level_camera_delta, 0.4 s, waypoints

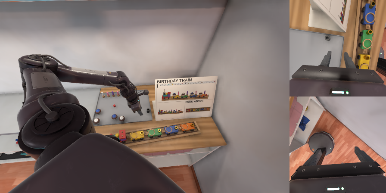R 409 448 -166, 0 100 0, 74 0 -67, 110. L -28 615 425, 30 95 4, 16 0 -99, 41. Base. Head 42 48. Camera 721, 0 74 67, 100 0 0

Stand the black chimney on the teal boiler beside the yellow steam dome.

R500500500500500500500 L549548556500500500500 B500500500
